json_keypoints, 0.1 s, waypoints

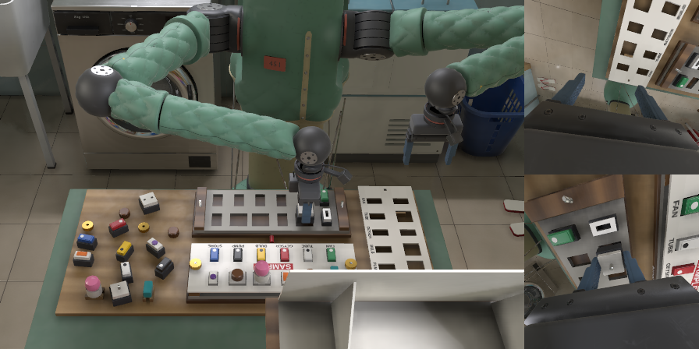R 675 58 66, 0 0 -100, 100 7 0, 41. L 592 343 181, 0 0 -100, 7 -100 0, 90. Base. Camera 1801 -2 1232, -73 -3 -68, -6 100 2
{"right": {"points": [675.3, 58.4, 186.1, 644.8, 55.8, 66.2, 705.4, 60.3, 66.1]}, "left": {"points": [592.6, 342.9, 301.2, 596.2, 288.1, 181.2, 588.0, 397.8, 181.2]}, "base": [0.0, 0.0, 0.000]}

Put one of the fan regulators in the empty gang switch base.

{"right": {"points": [675.8, 58.0, 178.6, 649.8, 55.8, 58.6, 701.4, 59.6, 58.5]}, "left": {"points": [591.6, 342.8, 301.3, 595.9, 287.5, 181.5, 588.4, 397.3, 181.1]}, "base": [0.0, 0.6, 0.001]}
